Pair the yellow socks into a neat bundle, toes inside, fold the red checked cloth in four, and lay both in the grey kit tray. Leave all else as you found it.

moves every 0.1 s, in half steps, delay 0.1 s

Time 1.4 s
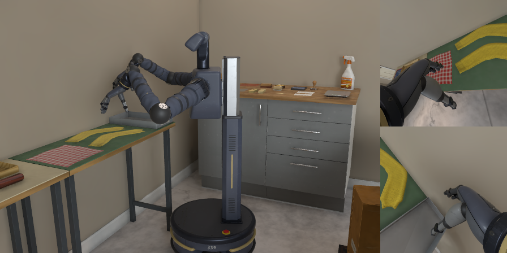C514 R390591851500600500400500509096t515488623i521606624m504606625r487607622l472604602e466580899 L403597715500600500600500491096t515512623i521394624m504394625r488393622l472396602e464589654

hold
R500496500 L500496500
R500484500e500486500 L500484500e500486500
R500470500e500470500 L500470500e500470500
R503458499e500460500 L502458501e500460500
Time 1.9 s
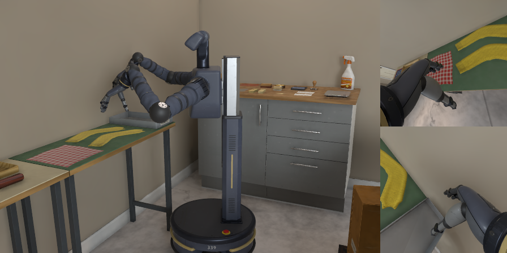C514 R390588851500600500400500509096t515488623i521606624m504606625r487607622l472604602e466579899 L402595715500600500600500492096t515512623i521394624m504394625r488393622l472396602e464588654

R502450501e498454499 L502450501e497454501
R500450500e498454499 L500450500e497456501
R500454500e498456499 L500456500e497460501
R500464500e500464500 L500466500e500464500
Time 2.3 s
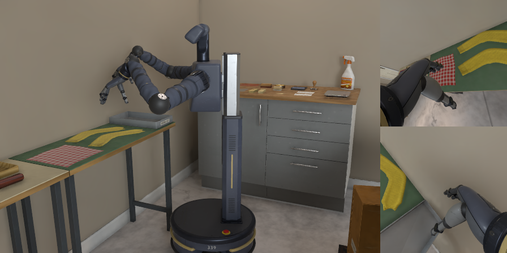C514 R390576851500600500400500508096t515488623i521606624m504606625r487607622l472604602e466567899 L403583715500600500600500491096t515512623i521394624m504394625r488393622l472396602e464576654

R500468500e500466500 L500466500e500466500
R500464500e500464500 L500464500e500464500
R500462500e500464500 L500462500e500464500
R500462500e500462500 L501462498e503462499
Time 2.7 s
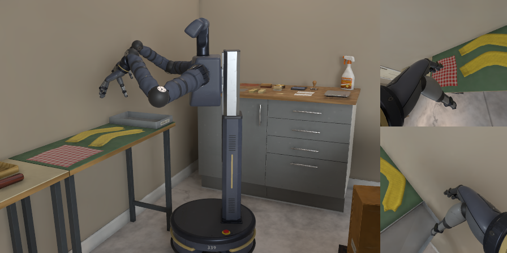C514 R390570851500600500400500509096t515488623i521606624m504606625r487607622l472604602e466561899 L402576715500600500600500491096t515512623i521394624m504394625r488393622l472396602e463570654

R500462500e502460501 L500460500e503460499
R500462500e502458501 L502462501e503458499
R500470500e503462502 L502470501e507460497
R502484501 L500484500e504474498
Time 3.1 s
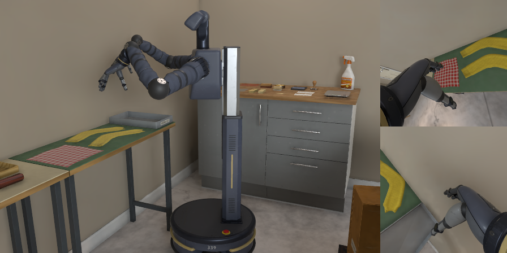C514 R390561851500600500400500509096t515488623i521606624m504606625r487607622l472604602e466552899 L403568715500600500600500491096t515512623i521394624m504394625r488393622l472396602e464561654

hold
R500498500
R498496499
hold
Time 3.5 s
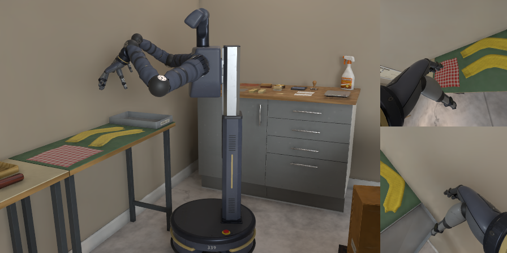C514 R390560851500600500400500509096t515488623i521606624m504606625r487607622l472604602e466550899 L402567715500600500600500491096t515512623i521394624m504394625r488393622l472396602e464558653

hold
B498500503
L500498500 B493500512
B487500526
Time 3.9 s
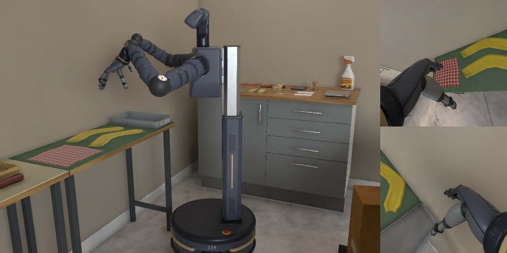C514 R390560851500600500400500508096t515488623i521606624m504606625r487607622l472604602e466550899 L403567715500600500600500492096t515512623i521394624m504394625r488393622l472396602e465558653

R505496496 B480499539
L509498494 B473499550
R504496493 B468498559
B464498567
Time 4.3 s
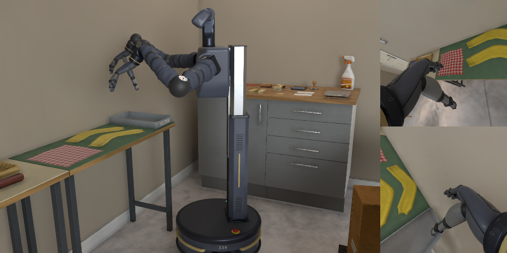C514 R392560832500600500400500495096t515488623i521606624m504606625r487607622l472604602e461550891 L422567698500600500600500505096t515512623i521394624m504394625r488393622l472396602e487558647

B461497571
L502498501 B460497573
B460497573
B461497570
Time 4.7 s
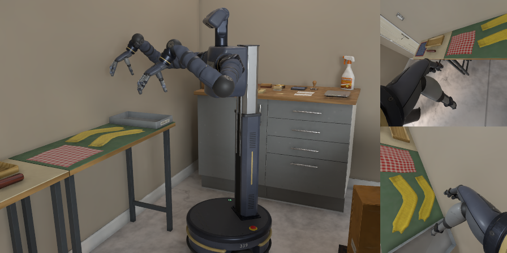C514 R402560795500600500404500470096t515488623i521606624m504606625r487607622l472604602e454550868 L465567674500600500596500530096t515512623i521394624m504394625r487393622l472396602e546558641

B464498566
B468498559
B472498550
B478499539
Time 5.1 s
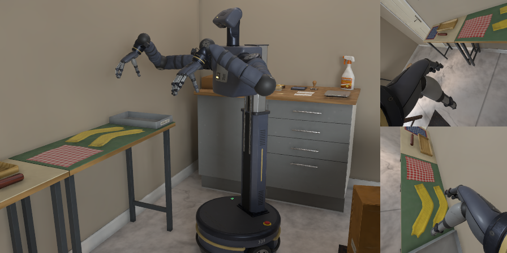C514 R414560774500600500411500455096t515488623i521606624m504606625r487607622l472604602e453550856 L497566665500600500589500545096t515512623i521394624m504394625r487393622l472396602e578558644

B485499526
R495502504 L494500501 B492500514
L490502501 B499500507
B507500510
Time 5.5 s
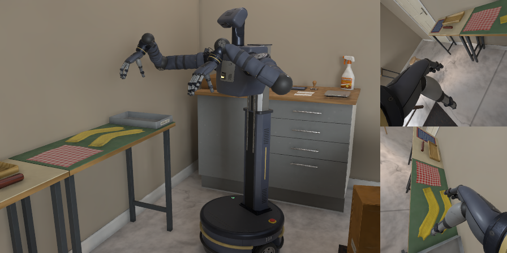C514 R420560766500600500414500449096t515488623i521606624m504606625r487607622l472604602e453550849 L510566663500600500586500551096t515512623i521394624m504394625r488393622l472396602e596558649

R496502500 B514500522
R499502494 L500502496 B521500535
B527501545
R500500493 B532501555
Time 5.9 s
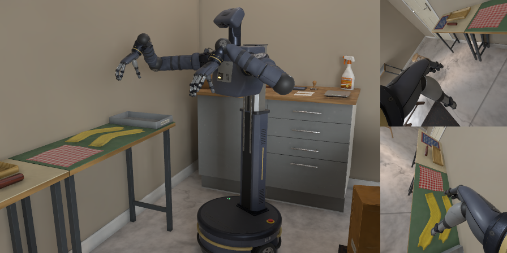C514 R416560752500600500418500443096t515488623i521606624m504606625r487607622l472604602e446550840 L513566655500600500582500557096t515512623i521394624m504394625r488393622l472396602e599558647

B537502561
L501500498 B541502567
B545503573
R502500497 B547503577
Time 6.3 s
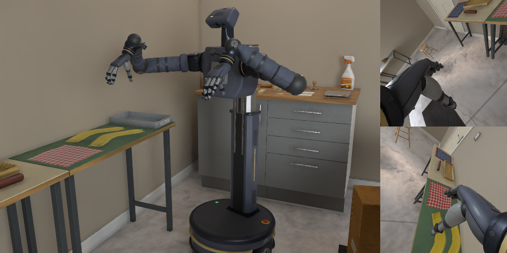C514 R412560712500600500430500428096t515488623i521606624m504606625r487607622l472604602e426550806 L525566636500600500570500572096t515512623i521394624m504394625r488393622l472396602e611558644

B549504579
B549504579
L503500499 B548504578
B546504574
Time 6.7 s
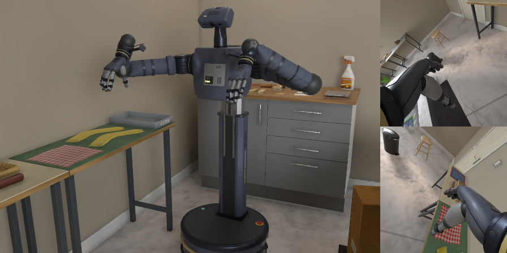C514 R418560661500600500449500414096t515488623i521606624m504606625r487607622l472604602e409550756 L546567614500600500551500586096t515512623i521394624m504394625r488393622l472396602e627558644

B544504569
B541503562
B536503555
B531502548
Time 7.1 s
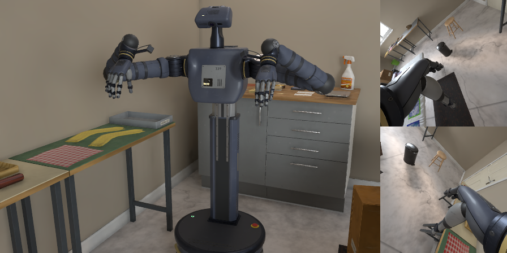C514 R433560620500600500469500405096t515488623i521606624m504606625r487607622l472604602e404549709 L568567600500600500531500595096t515512623i521394624m504394625r488393622l472396602e641558647

R500498504 L500498504 B525502538
B519501527
R497498505 L498496503 B512501518
R496498507 L496496502
